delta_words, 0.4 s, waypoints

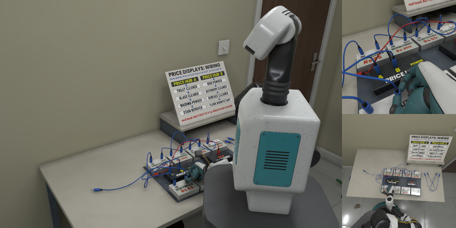R 79 862 1177, -67 74 7, 13 3 99, 1, tips 20 35 106, 19 58 106, 7 45 62, -10 43 56, -22 41 51. Base. Camera 899, 1 42 91, 100 -2 0

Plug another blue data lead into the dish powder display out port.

R down 12 tipright 1 close 1t501525482i505477485m500500500r500500500l500500500 B500500500
